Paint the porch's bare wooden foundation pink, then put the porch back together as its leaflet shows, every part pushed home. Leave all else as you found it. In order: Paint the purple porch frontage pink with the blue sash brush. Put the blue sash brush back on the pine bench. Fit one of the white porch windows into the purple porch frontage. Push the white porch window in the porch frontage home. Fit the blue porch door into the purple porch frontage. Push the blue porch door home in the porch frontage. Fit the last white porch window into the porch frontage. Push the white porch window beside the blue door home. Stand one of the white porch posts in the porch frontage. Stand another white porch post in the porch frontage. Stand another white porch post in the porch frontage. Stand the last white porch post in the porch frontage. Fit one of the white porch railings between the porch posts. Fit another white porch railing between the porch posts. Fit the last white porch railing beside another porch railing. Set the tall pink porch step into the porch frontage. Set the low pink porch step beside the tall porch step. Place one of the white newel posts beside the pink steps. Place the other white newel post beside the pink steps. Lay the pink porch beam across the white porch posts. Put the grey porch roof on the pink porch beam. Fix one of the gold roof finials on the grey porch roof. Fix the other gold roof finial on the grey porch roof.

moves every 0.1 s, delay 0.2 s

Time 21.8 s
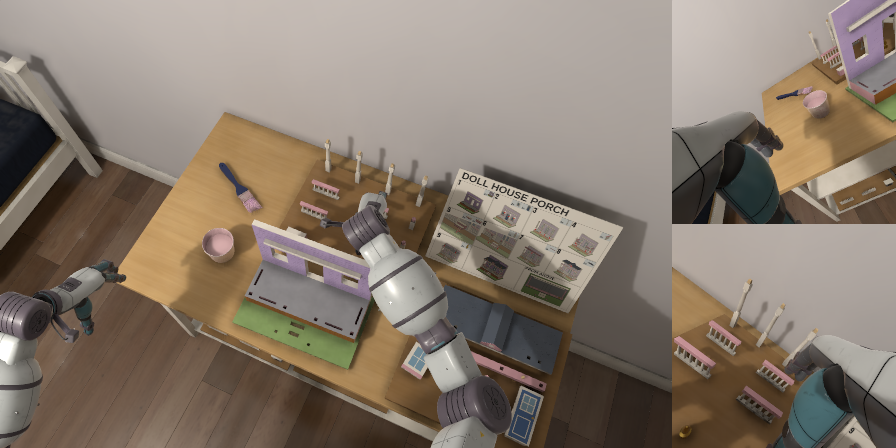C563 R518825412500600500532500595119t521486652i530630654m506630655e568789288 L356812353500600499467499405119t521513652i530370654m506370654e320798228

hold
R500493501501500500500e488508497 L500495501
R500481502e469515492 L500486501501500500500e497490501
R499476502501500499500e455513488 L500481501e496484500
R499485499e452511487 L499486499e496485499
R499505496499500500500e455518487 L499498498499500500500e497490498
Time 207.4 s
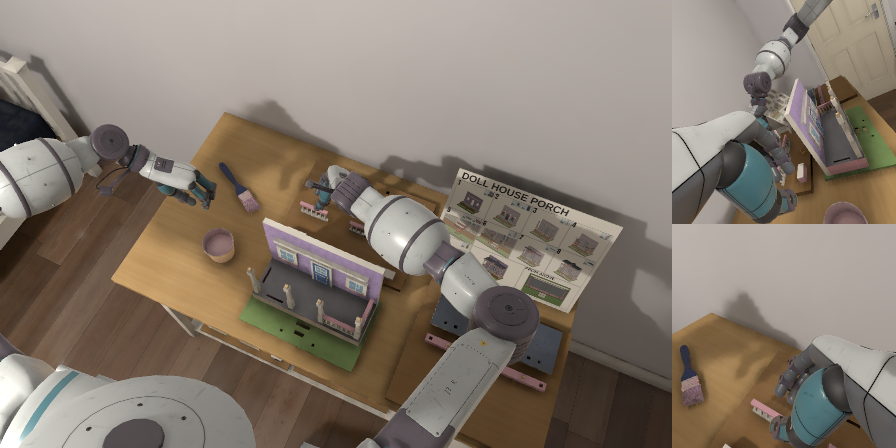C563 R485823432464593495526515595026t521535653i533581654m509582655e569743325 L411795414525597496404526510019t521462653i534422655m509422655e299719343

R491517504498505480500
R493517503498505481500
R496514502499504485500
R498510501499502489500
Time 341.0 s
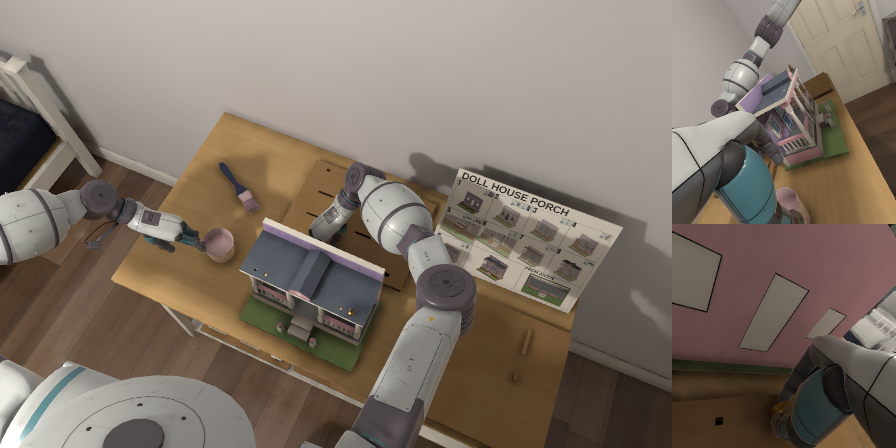C563 R490849408494600495414492449008t522538653i524577655m508554592e551753334 L400817391526597497404526510046t521488653i521397654m509446593e289724328

Rt500504500i501494500
Rt500504500i501494500
Rt500504500i501494500
Rt499500500i500498499
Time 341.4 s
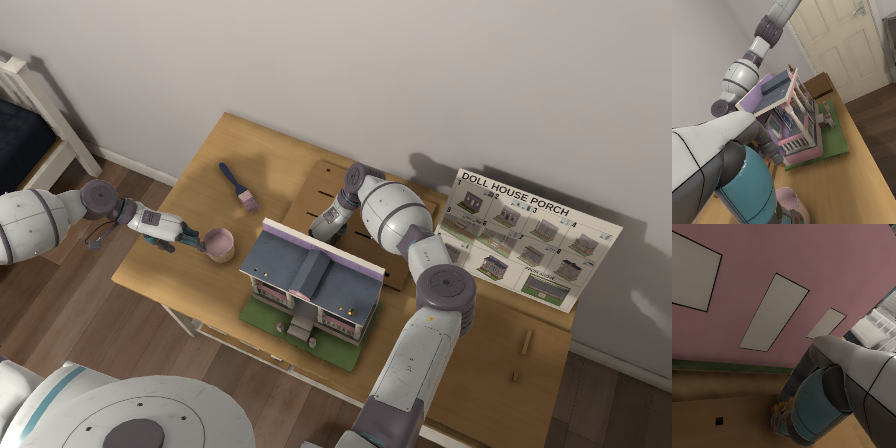C563 R490849408494600495414492449001t522542653i524571655m508554593e551753334 L400817391526597497404526510046t521488653i521397654m509446593e289724328

Rt500503499i501495498m500500498
Rt501505498i501494497m500499496
R500499500t501507498i501493498
R500497500m500500496
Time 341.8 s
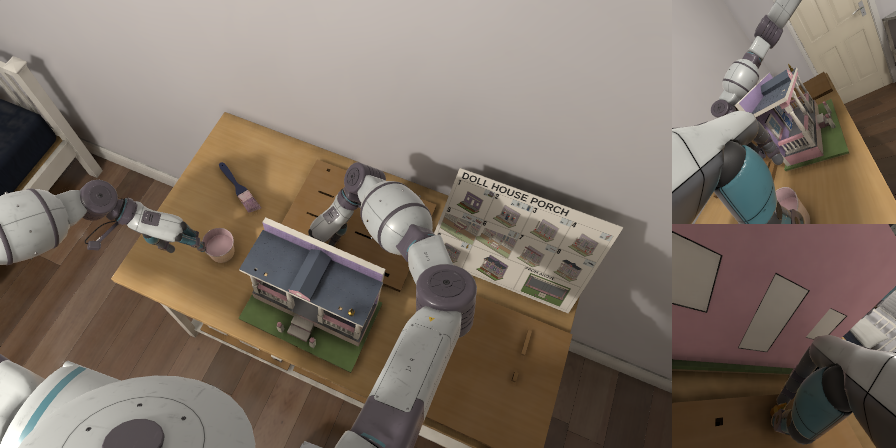C563 R490849408494600495414492449000t521542653i525569655m508554591e551753334 L400817391526597497404526510046t521488653i521397654m509446593e289724328

R501496500m500500496
Rm500500496
Rm500500496
hold
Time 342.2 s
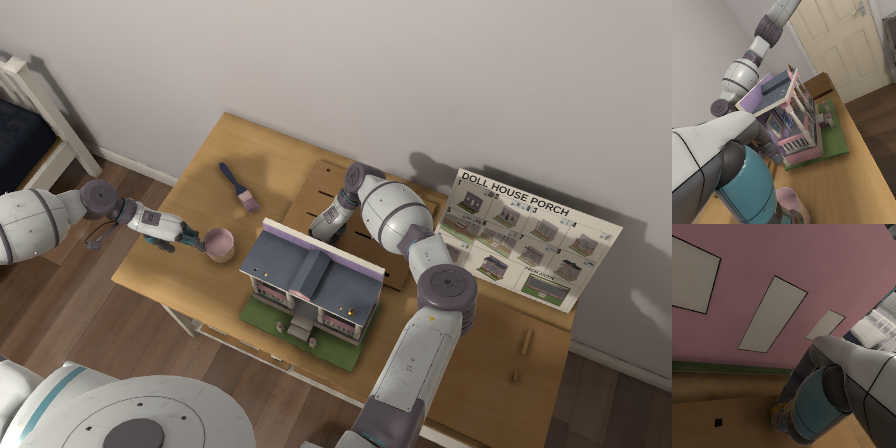C563 R490848408494600495414492449000t521543653i525569655m508554586e552753334 L400817391526597497404526510046t521488653i521397654m509446593e289724328

Rt501505499m500501497
R500497501
R500491500
R499482500501502499500
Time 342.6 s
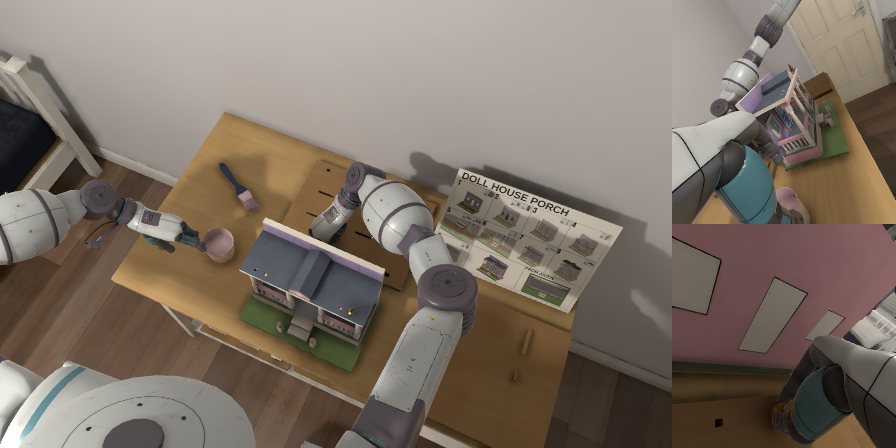C563 R490848408494600495414492449000t521543653i525569655m508555582e552753334 L400817391526597497404526510046t521488653i521397654m509446593e289724328

R496474500501505498500
R493465500501507498500e517475497
R491456500502508498500e518468496
R490450499501508498500e518467495
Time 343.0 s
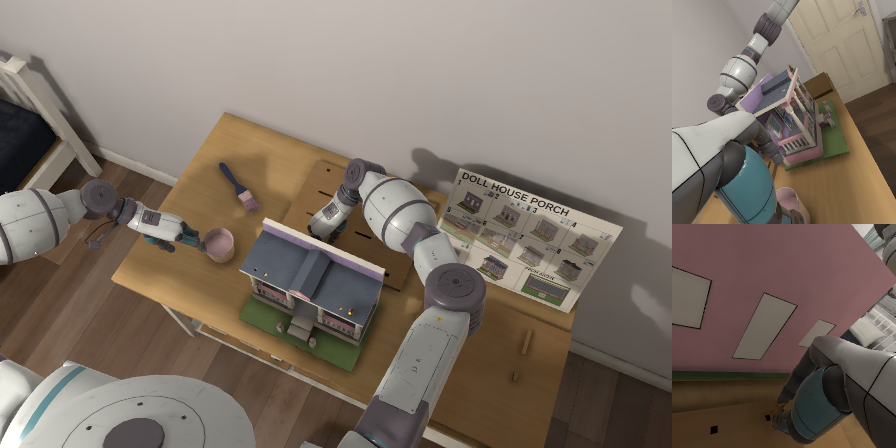C563 R489837408496600497411495455000t521543653i525568655m508555582e557746333 L400817391526597497404526510046t521488653i521397654m509446593e289724328

R490447499501508498500e515467496
R490449497500507499500e513470496
R490447498500506499500e512469495
R490448496500506500500e510469495
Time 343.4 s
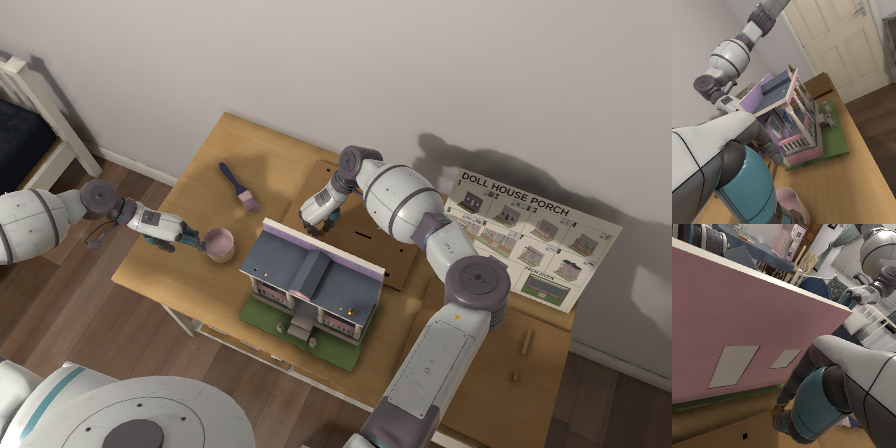C563 R485818408499600499407499464000t521543653i525568655m508555582e564731331 L400817391526597497404526510046t521488653i521397654m509446593e289724328

R489449494500507500500e510470494
R488448491500507500500e510469492
R485452486500508500500e509470492
R481458481499508500500e510472491
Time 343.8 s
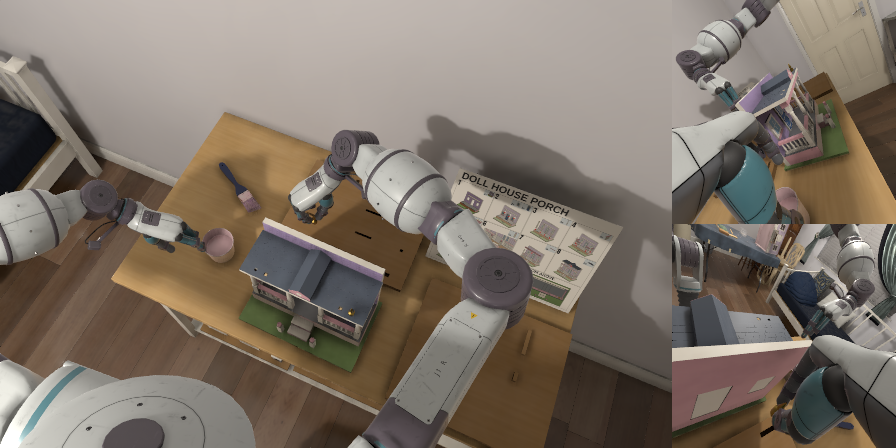C563 R480795406501600500403501474000t521543653i525568655m508555582e569717328 L400817392526597497404526510046t521488653i521397654m509446593e289723328

R477464475499508500500e510475491
R471478468498508501500e508481491
R468491465499508502500e506485492
R466504463498507502500e503492496
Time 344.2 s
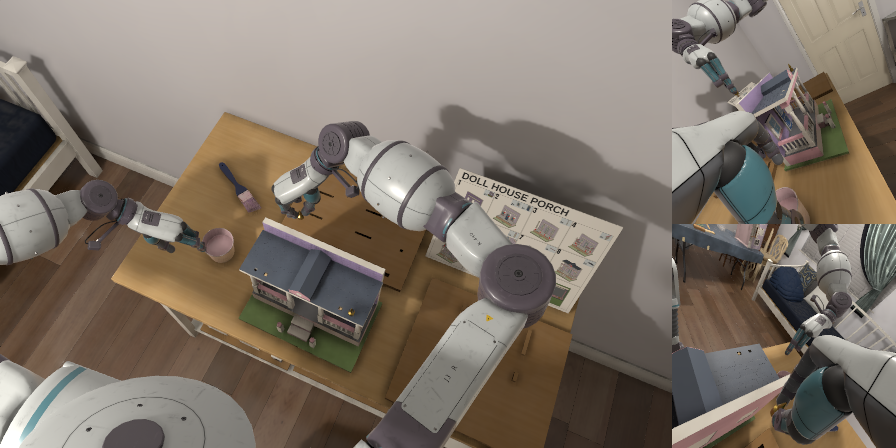C563 R470778394501600499401501487000t521543653i525568655m508555582e572706324 L400817391526597497404526510046t521488653i521397654m509446593e289724328

R466517463498506502500e500500501
R468522467498505502500e497502503
R470524472498504502500e494503505
R476523478498503503500e494506505
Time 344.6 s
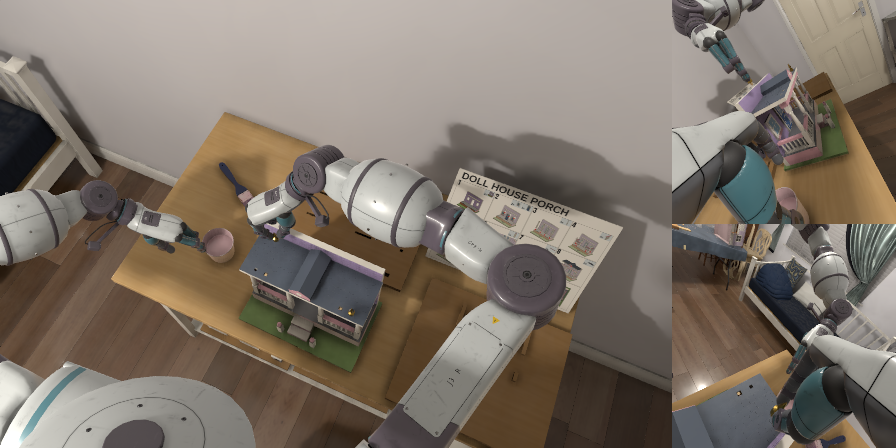C563 R455783379499600496400499497000t521543653i525568655m508555582e572704324 L400817391526597497404526510046t521488653i521397654m509446593e289724328

R485520485498503502500e497508504
R492512492t502506498i501495498m500501499e499506502
R497506497500501501500e500504501
R500501500e501501499
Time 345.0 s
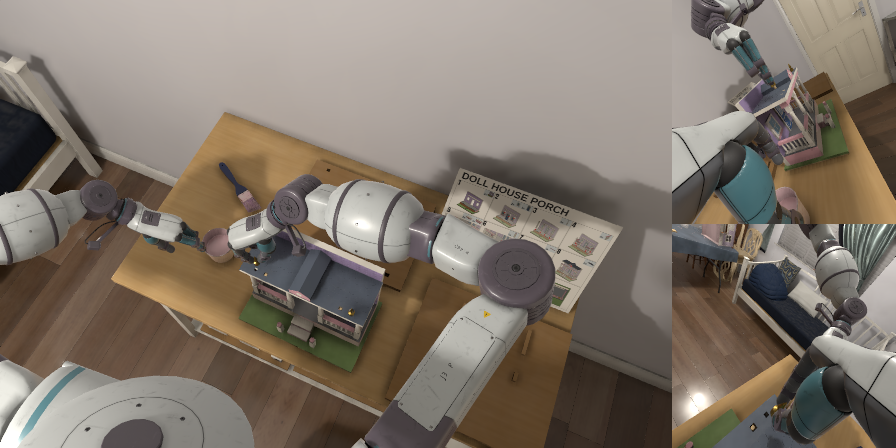C563 R448790372497600494400497501000t521543653i525568655m508555582e570706326 L400817391526597497404526510046t521488653i521397654m509446593e289724328

Re501501499
hold
R500502500500500501500
R500503500502500502500
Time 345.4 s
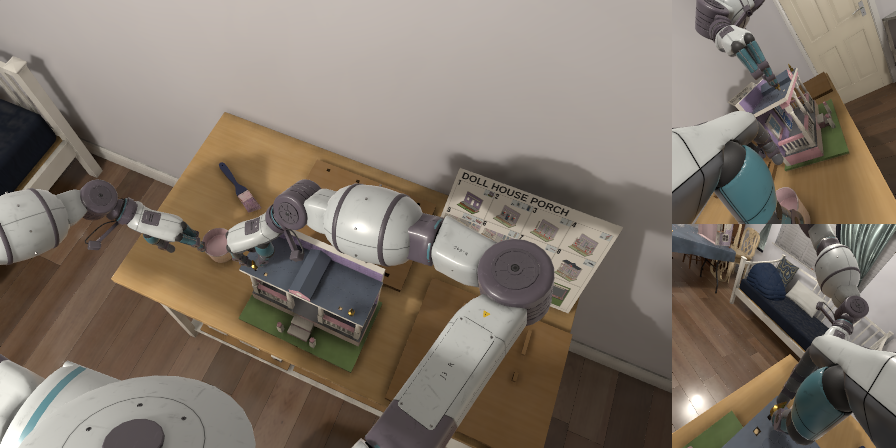C563 R448791372497600494400497502000t522543653i525569655m508556581e570706326 L400817391526597497404526510046t521488653i521397654m509446593e289723328

R500504499503500502500
R501504499504500502500
R501504500503500502500
R501503500
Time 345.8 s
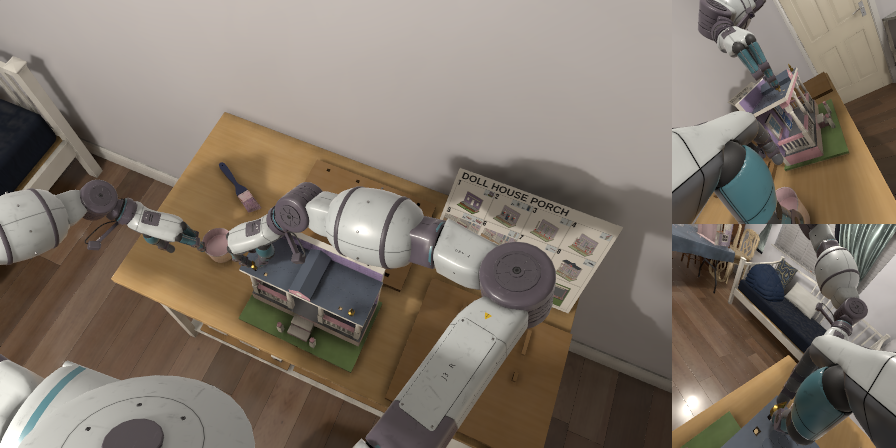C563 R448793372494600497400494501000t522543653i525569655m508556581e572708325 L400817391526597497404526510046t521488653i521397654m509446593e289723328

R500503500
R500503500
R500504500
R500503500
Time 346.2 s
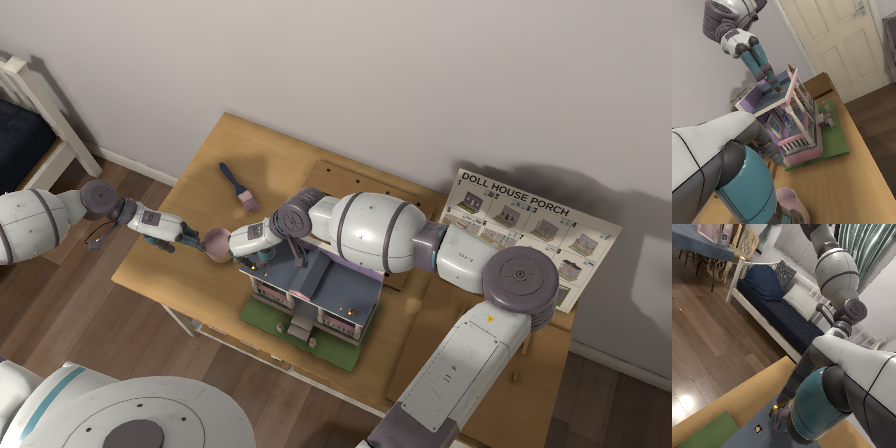C563 R448794372493600499400493501000t522543653i525569655m508556581e573709324 L400817391526597497404526510046t521488653i521397654m509446593e289723328

R500502500
R500501500
hold
hold
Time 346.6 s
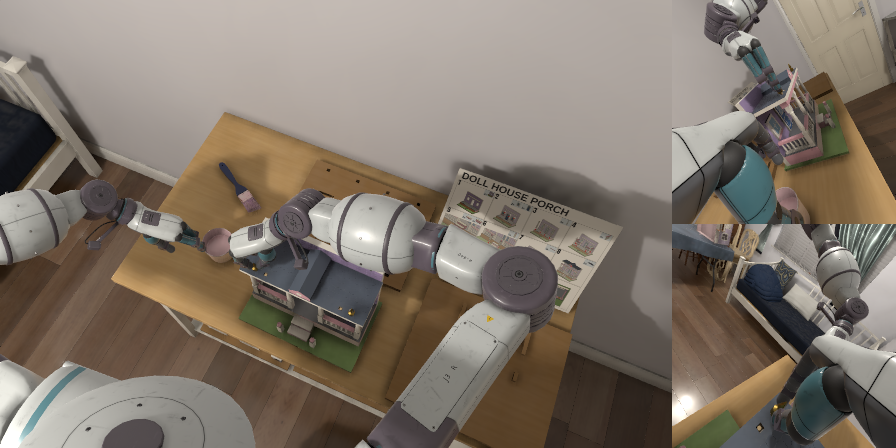C563 R448795372493600499400493501000t522543653i525569655m508556581e573710324 L400817391526597497404526510046t521488653i521397654m509446593e289723328

hold
R499502500499500500500
R499504501
R500505501499500500500
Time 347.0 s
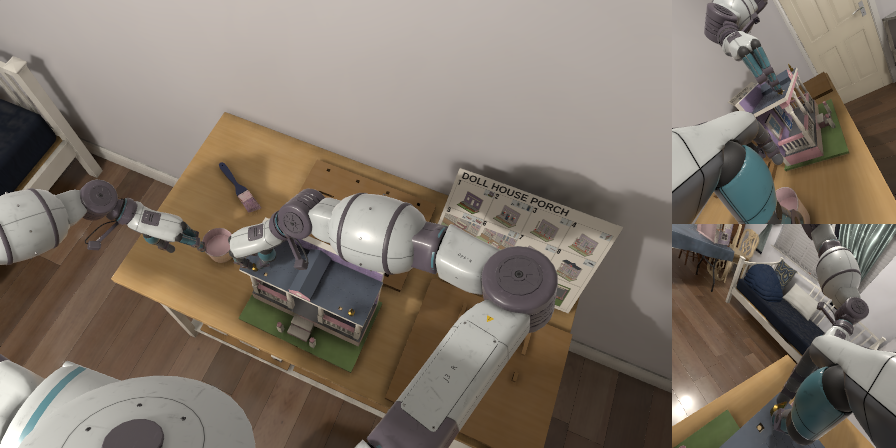C563 R448795372493600499400493501000t522543653i525569655m508556581e572710324 L400817391526597497404526510046t521488653i521397654m509446593e289723328

R500504500t500504499i500496499
R500502500t500501500i500499500e498497502
Rt500499500i500501500e498496502
hold
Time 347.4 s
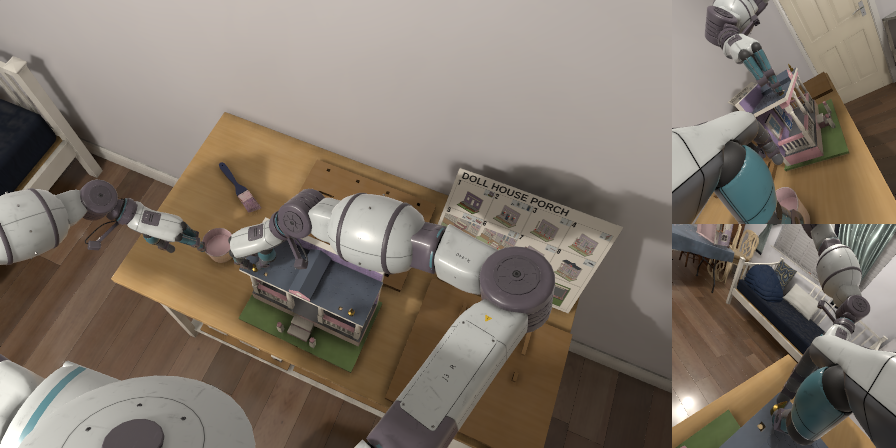C563 R448797372493600498400493501000t522543653i524569655m508556581e572710325 L400817391526597497404526510046t521488653i521397654m509446593e289724328

Rt500499500i500501500
Rt500499500i500501500
Rt501497500i500503500
Rt500494500i499508499m500500502
Rt500494500i499509499
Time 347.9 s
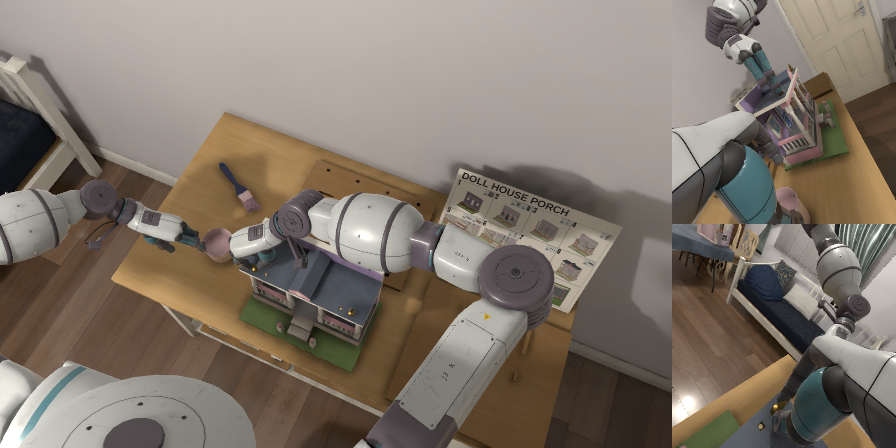C563 R448797372493600498400493501002t522541653i525571655m508556581e572710325 L400817391526597497404526510046t521488653i521397654m509446593e289724328

Rt499497500i499505500m500497506
Rt500501501m500499505
Rm500500503
Rt500502500m500500503
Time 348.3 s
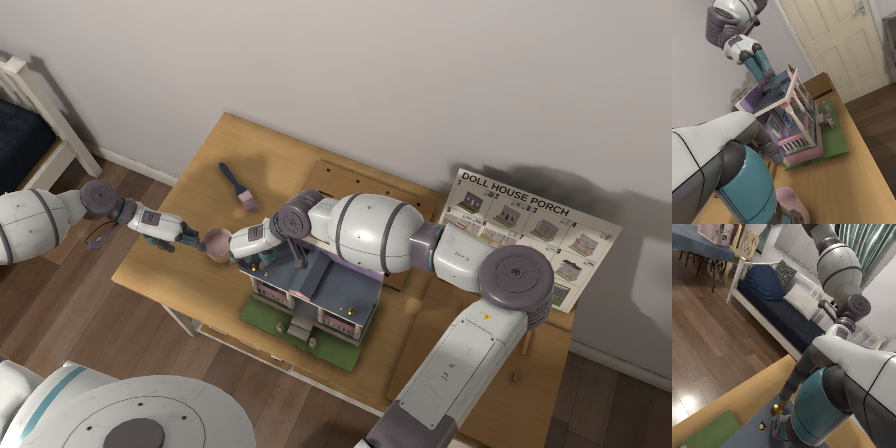C563 R448797372493600498400493501011t522536653i524579655m509554586e572710325 L400817391526597497404526510046t521488653i521397654m509446593e289724328

Rm500500503
hold
R500498500m500500503
R500492500m500500503
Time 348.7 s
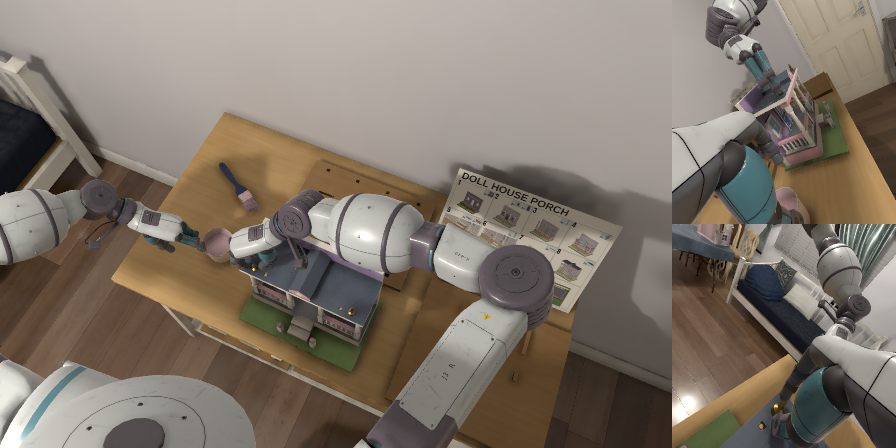C563 R448797372493600498400493501009t522538653i524579655m509554589e572710325 L400817391526597497404526510046t521488653i521397654m509446593e289724328

R501485500m500500503
R502480499
R505478497
R517481492500502500500e515486484
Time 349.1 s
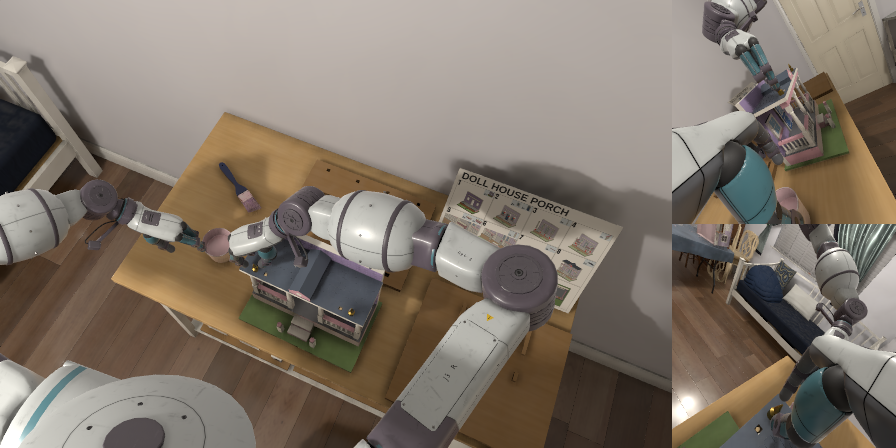C563 R448791372493600498400493501008t522538653i524579655m509554593e573708324 L400817391526597497404526510046t521488653i521397654m509446593e289724328

R530485487501503500500e526487472
R543488484501504500500e535493461
R552493483500505501500e538499455
R555497485500505500500e538502452
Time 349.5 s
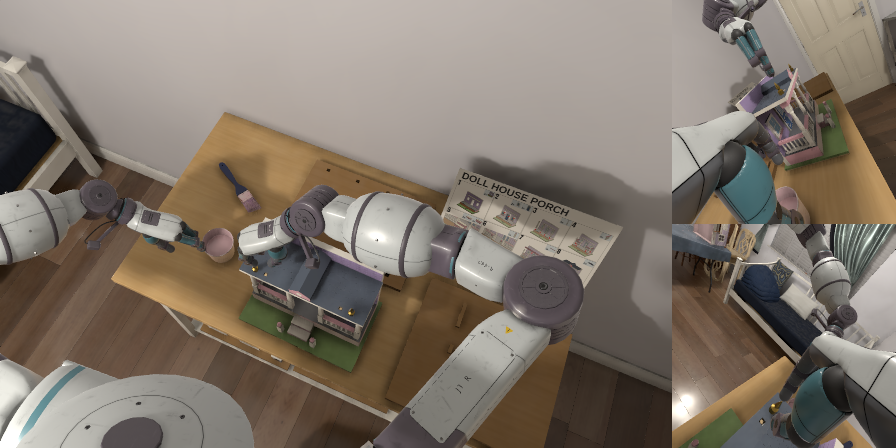C563 R460784367493600500400493505008t522538653i524579655m509554593e583703313 L400817392526597497404526510046t521488653i521397654m509446593e289723328

R555500487500505500500e534504452
R554501489500506499500e530504451
R554504489499506499500e527506452
R555504490499505499500e524507453
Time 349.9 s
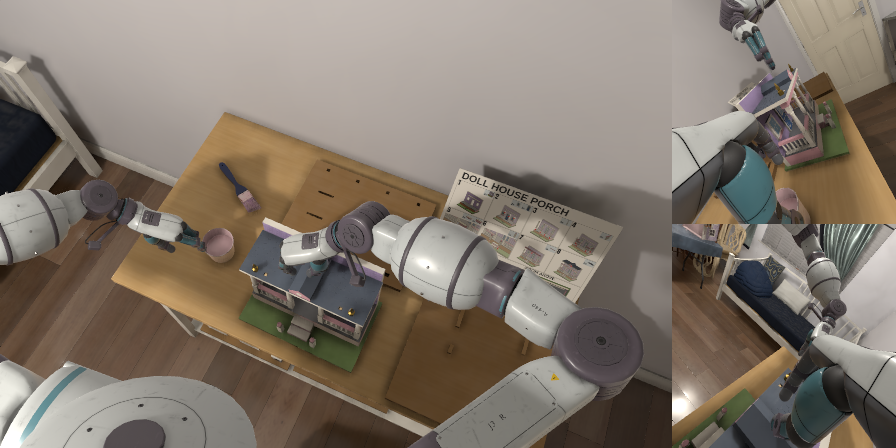C563 R486784361492600501401492515008t522538653i524579655m509554593e598705291 L400817391526597497404526510046t521488653i521397654m509446593e289723328

R556506490499505498500e521508453
R555506490500505498500e518507453
R555506489500505498500e515506454
R554509488499506498500e512508456
